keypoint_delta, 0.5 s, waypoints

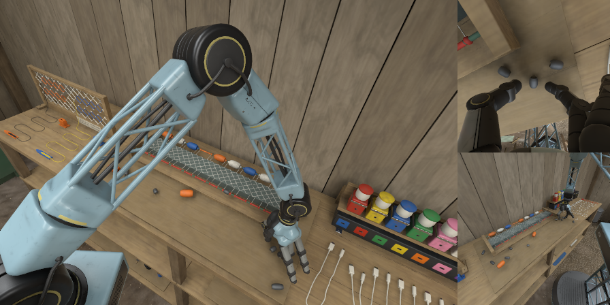R 230 830 467, -2 100 3, 54 3 -84, 46, tips 0 -36 176, 30 125 157, 0 33 178, -30 124 157. Base. Camera 878, 5 65 76, 100 -7 0

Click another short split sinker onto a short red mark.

R499515500514501477486499522t500510500i500500500m500489500r500500500 B500500500
